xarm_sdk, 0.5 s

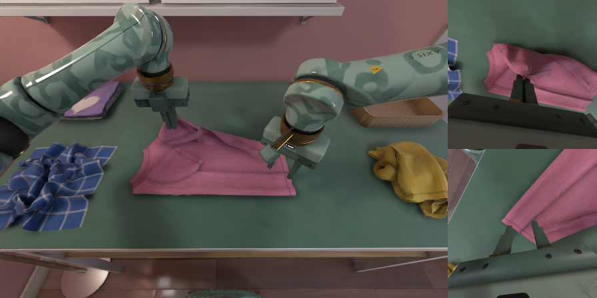R 414 -135 88, 1 0 -100, 57 82 1, 39. L 529 135 121, 1 0 -100, 1 -100 0, 3. Base. Head 0 52. Camera 180 0 457, 62 0 -78, 0 -100 0
right.set_servo_cartesian([414.0, -134.6, 88.5, 179.5, 0.5, 145.0])
right.set_gripper_position(301)
left.set_servo_cartesian([528.8, 134.5, 121.3, -180.0, -0.7, 0.7])
left.set_gripper_position(22)
base.move(0.0, 0.0, 0.0)
head.move(-0.1, 51.7)

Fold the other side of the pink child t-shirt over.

right.set_servo_cartesian([413.9, -134.6, 88.4, 179.5, 0.5, 145.0])
left.set_servo_cartesian([480.7, 132.6, 89.1, -180.0, -0.4, 0.7])
left.set_gripper_position(38)
base.move(0.2, 0.0, 0.0)
